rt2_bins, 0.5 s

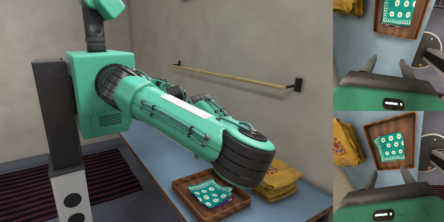R 379 -268 205, 18 6 -98, -98 1 -18, 68. L 378 -105 204, 18 -7 -98, -98 1 -18, 68. Base. Camera -109 -902 637, 43 85 -31, 89 -46 -3

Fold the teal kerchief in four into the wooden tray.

0 129 193 149 123 125 128 88 129 209 148 133 126 130 88 128 128 128
